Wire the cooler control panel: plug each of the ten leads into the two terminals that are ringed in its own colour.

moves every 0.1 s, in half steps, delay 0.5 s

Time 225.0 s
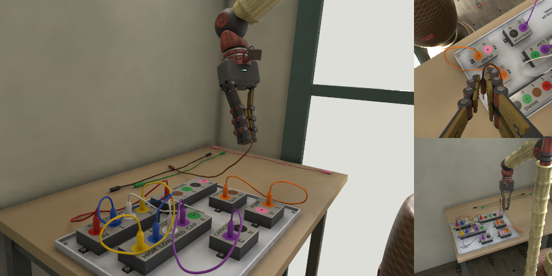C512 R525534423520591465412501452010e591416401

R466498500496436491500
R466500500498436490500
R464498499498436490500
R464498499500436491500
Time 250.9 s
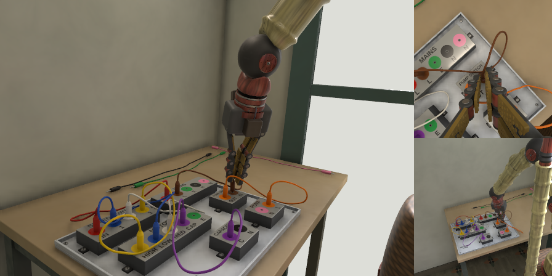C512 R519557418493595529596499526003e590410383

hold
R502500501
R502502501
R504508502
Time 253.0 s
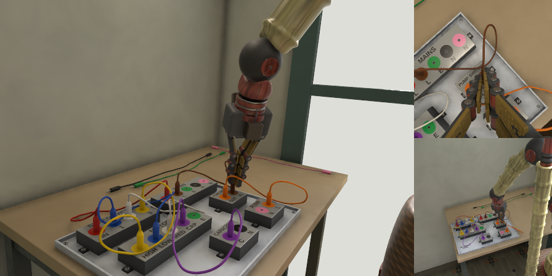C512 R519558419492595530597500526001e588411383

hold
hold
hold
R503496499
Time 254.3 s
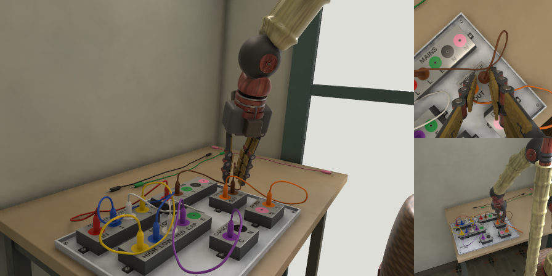C512 R519557419492595529597500526022e590410383

hold
hold
R501462507
R496428516498502499500
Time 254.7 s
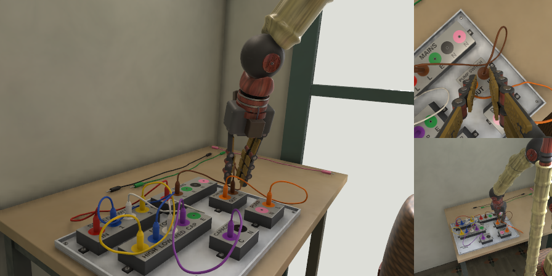C512 R520556416492595529596500526022e591409382

R485406519484510496500
R473406517468518492500
R439428522463528492500
R410460530469538495500
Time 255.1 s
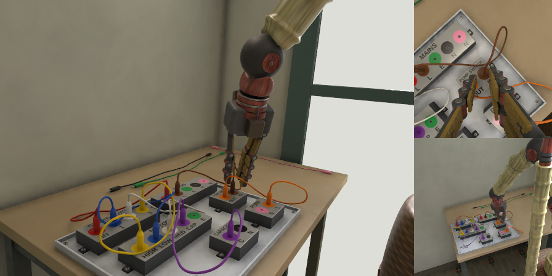C512 R519557417492595529597500526022e590410382

R394484535476544499500
R391492536484548501500
R394496535487548502500
R394500535488546505500
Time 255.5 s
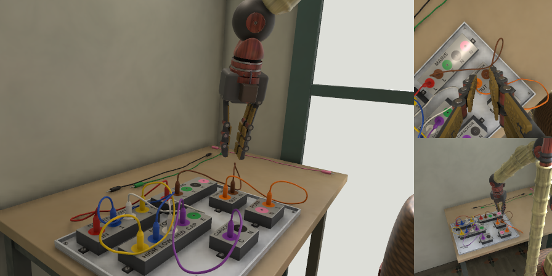C512 R516539420496598519598500519022e598406384

R396514536490544506500
R399534533490542506500
R414560527492538507500
R429578524494532508500
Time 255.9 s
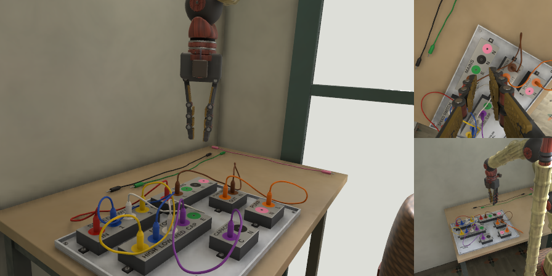C512 R494533427501600500599499488022e581415394

R451588515495524506500
R469588511497516505500
R483576507497510505500
R492556503498506504500
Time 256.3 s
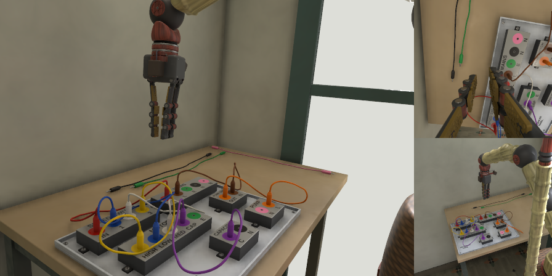C512 R471537435497600492590499456022e564430403

R497528501
R500506500
R503498499501500503500
hold
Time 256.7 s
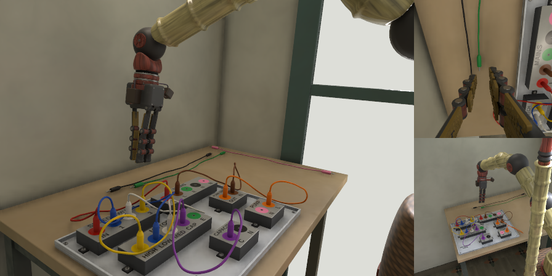C512 R458555439493599488580499440022e553445408

hold
R512508508507500495500
R519520516513502489500
R520528517515502488500
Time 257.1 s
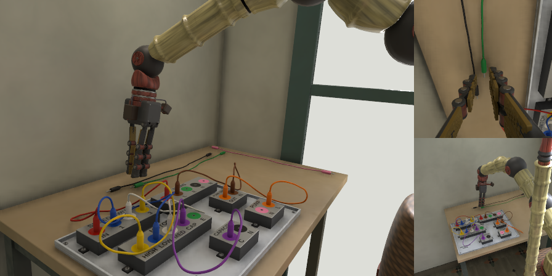C512 R456563439491599487578499438022e551449410

R519528516514500489500
R513524509510500494500
R507520504
R504510500
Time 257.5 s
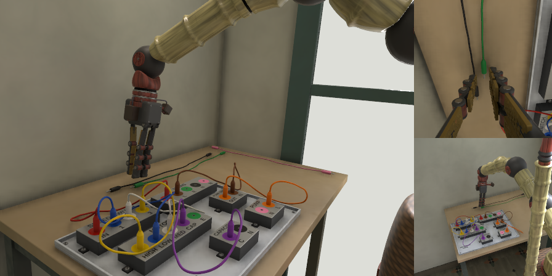C512 R457564440492599490578500438022e550449409

R506508501501500498478
hold
hold
hold
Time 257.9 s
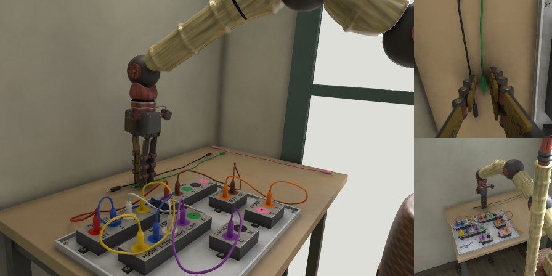C512 R460571443500600499578500437022e548453408

R507506499
hold
hold
hold
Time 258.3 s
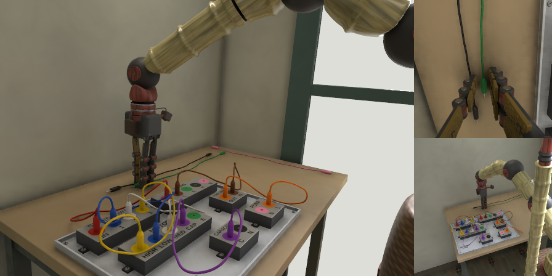C512 R460572443499600500578501437022e547453408

hold
hold
hold
hold
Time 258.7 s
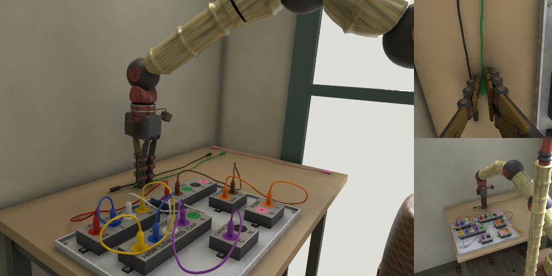C512 R460572444500600500578500437010e547454408

R507464495501498498500
R508422493505494496500
R507386490507492495500
R512380481508488493500
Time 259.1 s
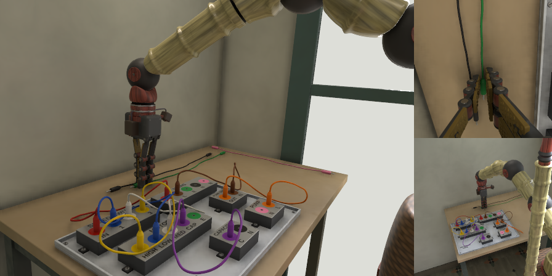C512 R460572444500600500578500437009e547454408

R521384468514480489500
R533396454523472487500
R548420433532464483500
R559444418539458482500
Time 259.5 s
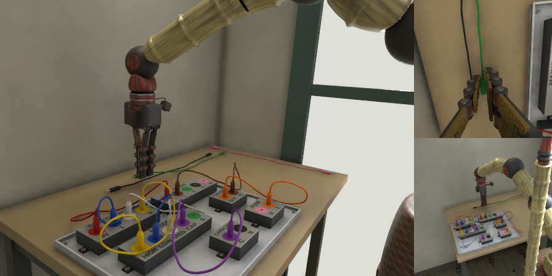C512 R461562443502600502580500440009e549450407

R565468410542454484500
R566484408543454486500
R567500411543456491500
R565510414543456495500
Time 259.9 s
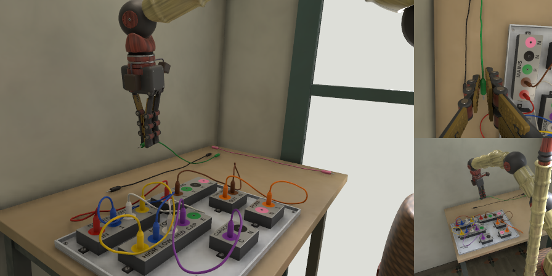C512 R466540435507598517589501454009e556437397

R559524420538460500500
R551538427533464501500
R540556444526470502500
R528566458520478501500
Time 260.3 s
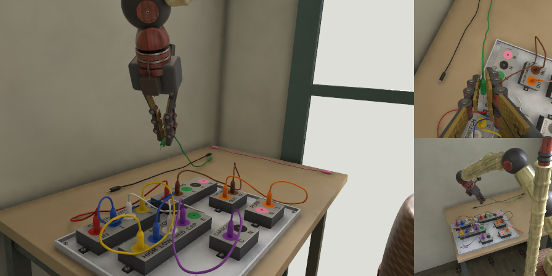C512 R480534415506587550599501487009e566424378

R518560473512486502500
R510548485508492502500
R507524495504496502500
R505504498
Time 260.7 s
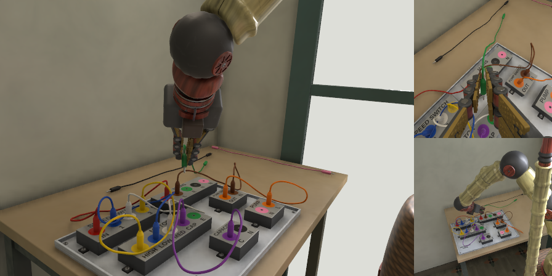C512 R491541398488569571599500516009e574419363

hold
hold
R508512497
R512526495
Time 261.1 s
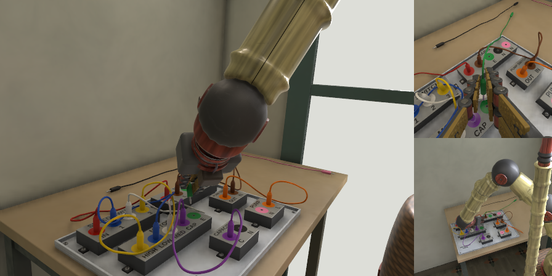C512 R494554393480562576597499526009e569426355

R510526494
R506518497
hold
R503500499
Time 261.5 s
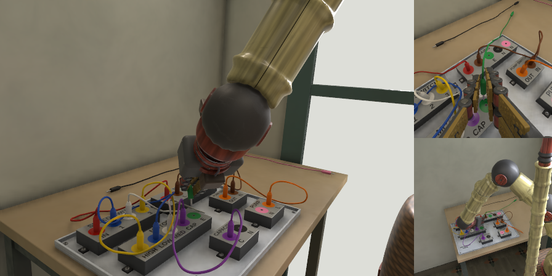C512 R495555392480562576597500526009e569426355

hold
hold
R505500496497500501500
R504498493494500499500
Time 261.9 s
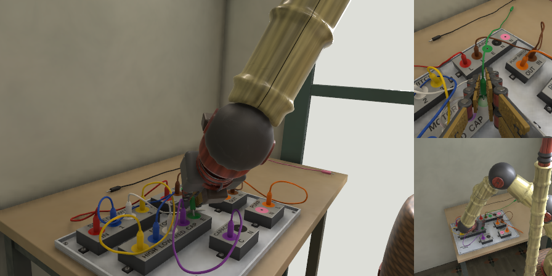C512 R496560392480561576597500526009e566429353

R506496489484500496500
R505496487476500494500
R506496488472500492500
R505498487470500493500
R505498487468500492500
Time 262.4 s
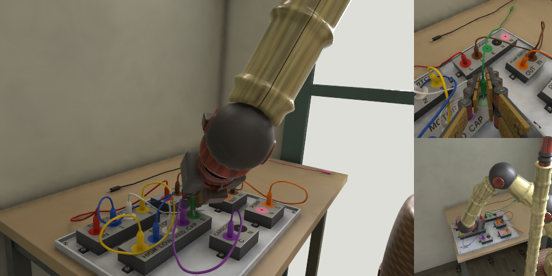C512 R496560392480562576597500526009e566429353

R506500489468500492500
R505500491470500493500
R504500493471500494500
R505500496479500496500
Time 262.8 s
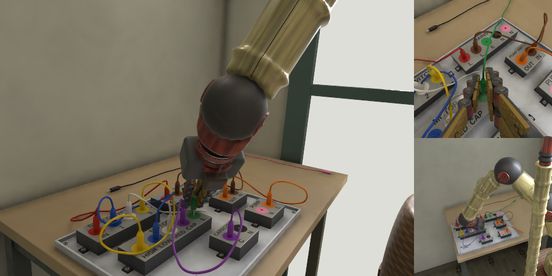C512 R496559390483574565597499526010e570425357

hold
hold
R502498501497500501500
R499500502494500499500
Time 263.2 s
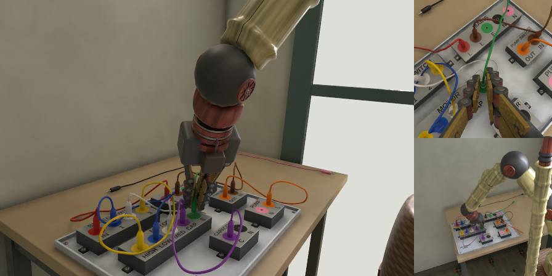C512 R497559388488587548597499526010e574420363

R501504503
R501510503
R502512501
R504516502
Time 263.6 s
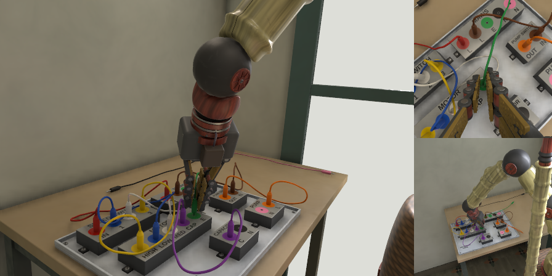C512 R497559388489590542597500526009e575419366

hold
hold
hold
hold
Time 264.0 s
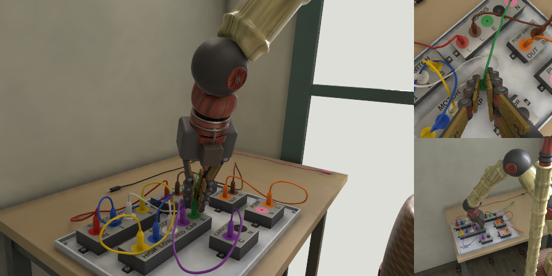C512 R497560388489591540597500526009e574419367

R504508502
R503512504
hold
R503510504
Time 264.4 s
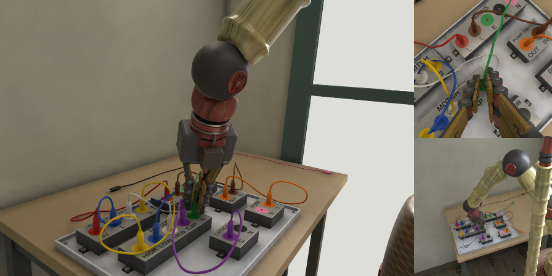C512 R497561388489591540597500526009e573420367

R502502501
R500494500
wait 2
R500494500501500503512
hold
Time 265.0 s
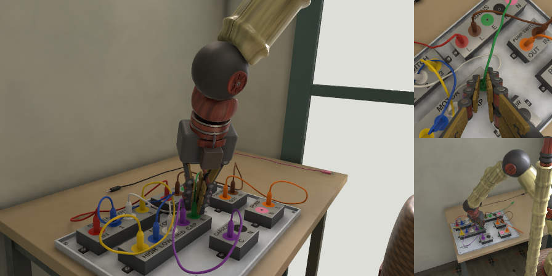C512 R497561388489591540597500526009e573420367

hold
hold
hold
hold
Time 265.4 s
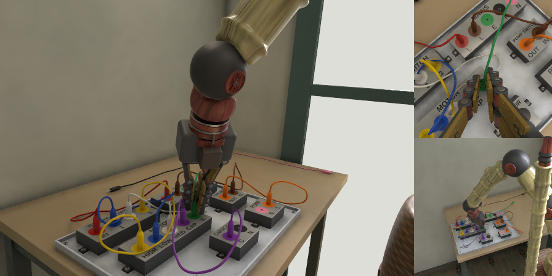C512 R497561388490591540597499526009e573420367

R505494498
R506494492
R506494485
R504494488
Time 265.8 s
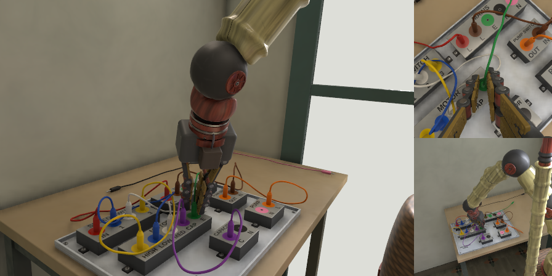C512 R496561388489591540597500526016e573420366

hold
hold
R504498502
hold
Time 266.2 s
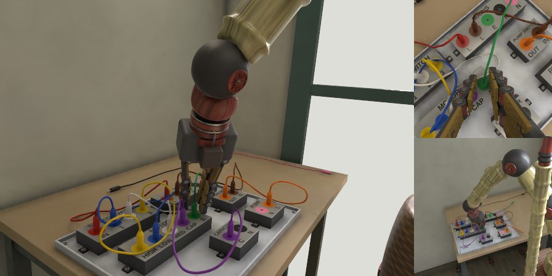C512 R497561388489591540597500526022e574419366

hold
hold
R500458509
R499420520496504500500
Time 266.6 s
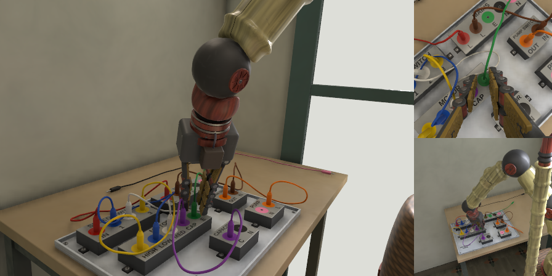C512 R497560386489591540597500526022e574419365

R500398530477522497500
R505402539461542493500
R504422554457558496500
R507448569462568500500
R510468582473576504500
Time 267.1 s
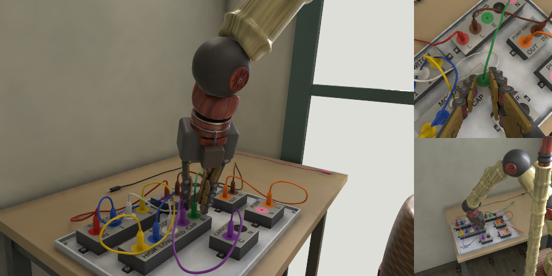C512 R497558387489591540597500526022e576418366

R511478587484580505500
R513486588491580504500
R514492591495580504500
R513496592498580504500
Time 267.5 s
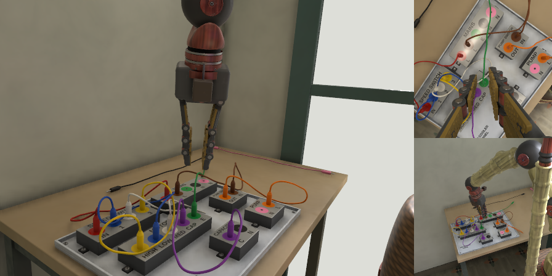C512 R497538396500598519600501498022e584411376

R511498591498580504500
R509498590498582504500
R509498590500582504500
R510498589503580504500
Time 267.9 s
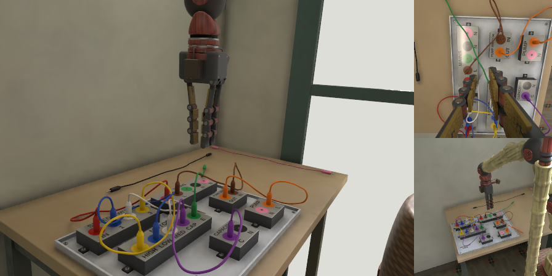C512 R499533414502600503582500442022e585412387

R509496588503580504500
R506496589502580505500
R506498589503580504500
R505500590504582505500
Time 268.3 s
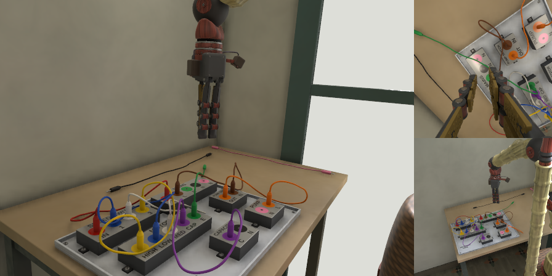C512 R501533435500600499533499406022e585414396

R503504590504582505500
R504512588507580504500
R504528588507580504500
R502552587507578504500
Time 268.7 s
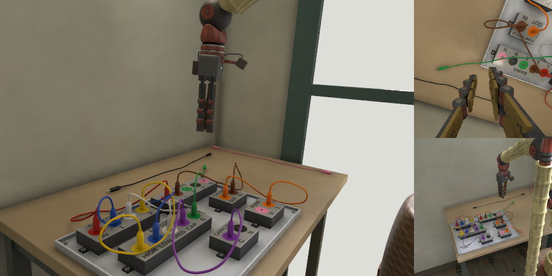C512 R502533454497600500472499404022e585417405

R502574582508574502500
R501588568511562501500
R499592549509546500500
R500576530508530502500
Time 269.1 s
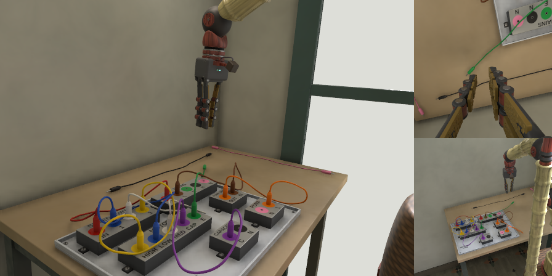C512 R502535474496600505422500438022e582422413

R502556519505520503500
R503526508504510502500
hold
hold
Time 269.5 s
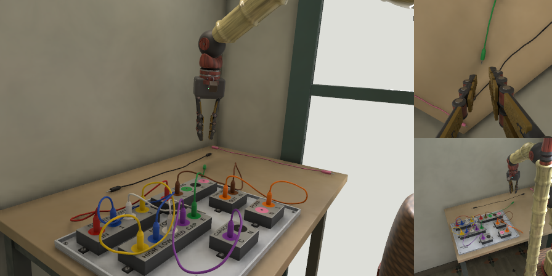C512 R502551492499599512401501488022e575433424

hold
hold
R504504475493500501500
R506510449484500501500
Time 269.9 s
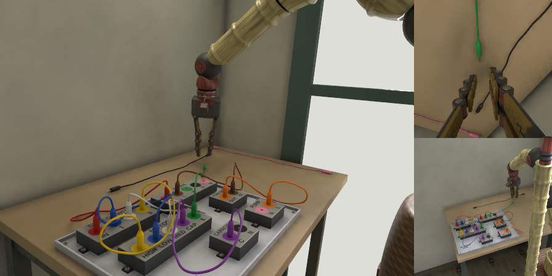C512 R502564497501599515400500506022e571441428

R505512437481498502500
R504512441481498502500
R505520460487500500500
R504526479493500501500
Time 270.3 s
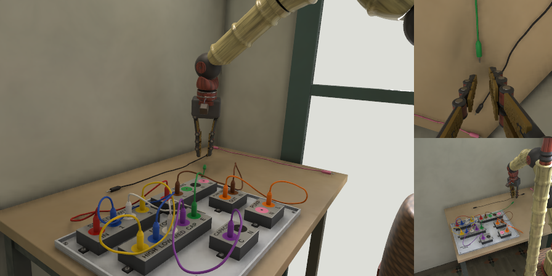C512 R502564497501599515400500505022e571440428

R502524492
R503518499
hold
R504504500500500500478
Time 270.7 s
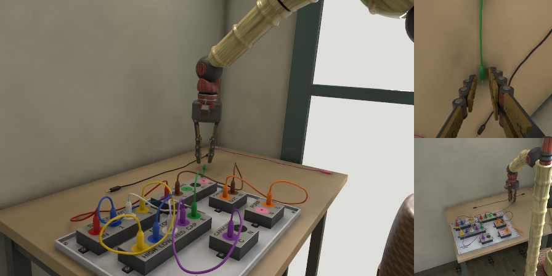C512 R503567485500600503400500505022e571440427

hold
hold
hold
hold
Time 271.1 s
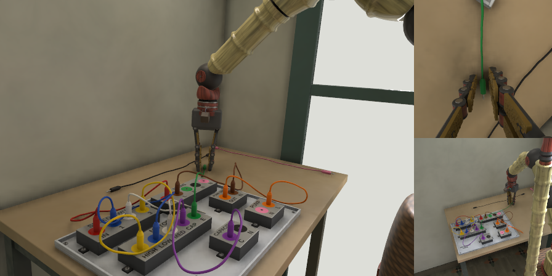C512 R502572483500600500400500505021e569442428

hold
hold
hold
hold
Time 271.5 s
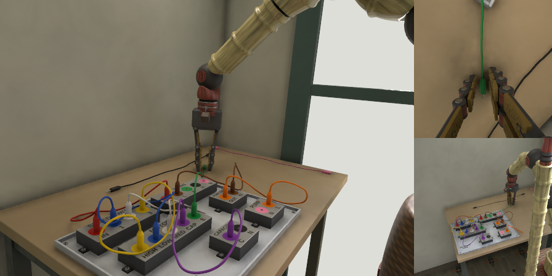C512 R502572483500600500400500505020e569442428

hold
R505460496496502498500
R503418490494504499500
R498382487492506503500
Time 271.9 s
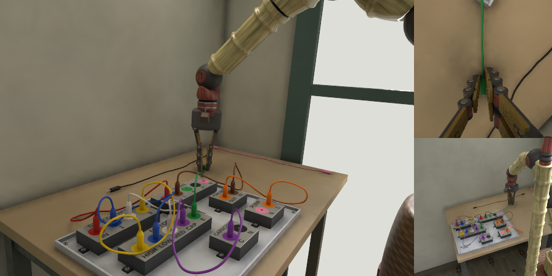C512 R502572483500600500400500504009e569442428

R499376477488508501500
R490380459481512502500
R482396434472516501500
R475426408464522504500
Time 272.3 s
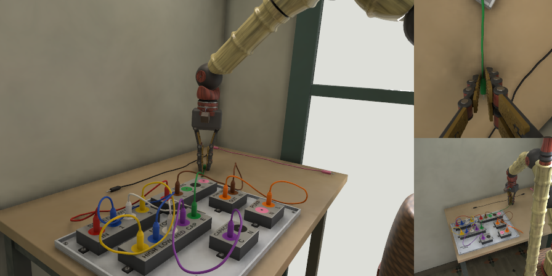C512 R503570482500600499400500505009e570441428

R472454389460526508500
R472476380458528512500
R471488377459528515500
R472496375459528515500
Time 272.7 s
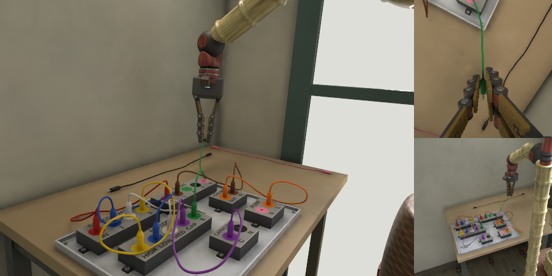C512 R501545477498600491401499512009e576431422

R472502375459528517500
R477518384460526520500
R482536400463526519500
R490558432470522518500
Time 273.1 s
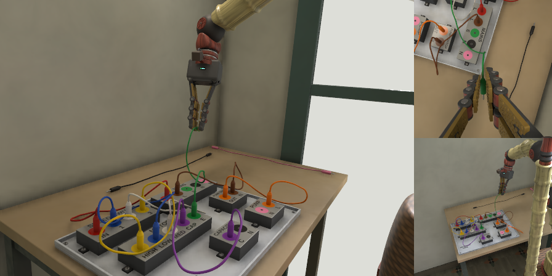C512 R495534454489593466404500529009e579427418

R501574460478518516500
R508572484486512511500
R510558498491508504500
R505530503496504503500
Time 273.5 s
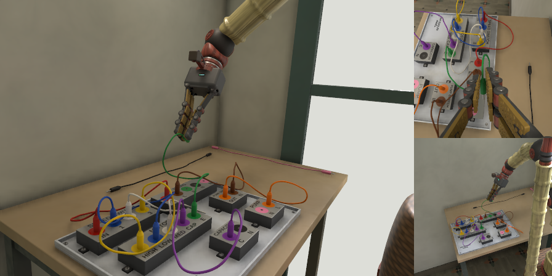C512 R488536427470578445412500548009e581424414

R504508500
hold
hold
Re483502511
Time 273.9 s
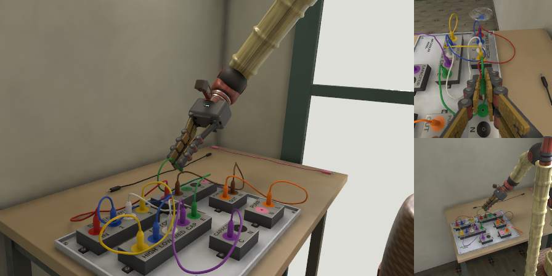C512 R487551417454563437419500559009e577430417

Re483502511
R508508497
R516516495
R516522495
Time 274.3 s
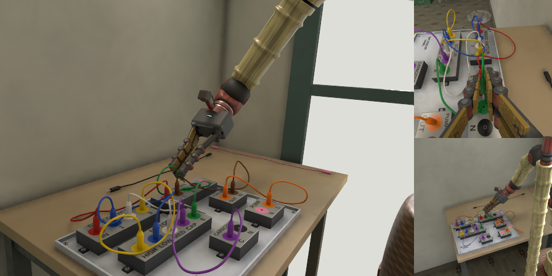C512 R488554418452561437420500560009e576433419

R510522498
R501516507
R491508522
R486502531
